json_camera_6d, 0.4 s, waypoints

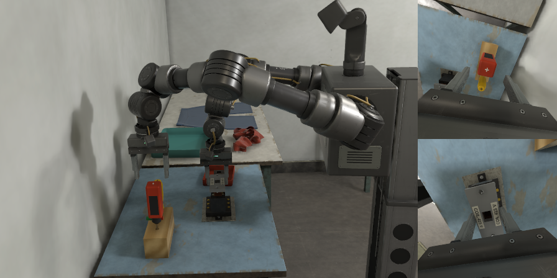R 30 151 1495, 5 94 33, -100 4 4, 53. L -168 103 1228, 5 94 33, -100 4 3, 76. Base. Camera 749, -5 -94 -33
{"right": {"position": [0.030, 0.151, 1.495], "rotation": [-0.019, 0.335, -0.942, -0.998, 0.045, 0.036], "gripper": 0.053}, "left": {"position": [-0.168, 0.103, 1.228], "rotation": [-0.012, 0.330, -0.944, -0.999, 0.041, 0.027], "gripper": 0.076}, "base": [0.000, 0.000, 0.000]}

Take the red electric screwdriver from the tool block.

{"right": {"position": [0.030, 0.153, 1.496], "rotation": [-0.019, 0.336, -0.942, -0.999, 0.040, 0.035], "gripper": 0.043}, "left": {"position": [-0.167, 0.107, 1.229], "rotation": [-0.011, 0.328, -0.945, -0.999, 0.040, 0.025], "gripper": 0.076}, "base": [0.000, 0.000, 0.000]}
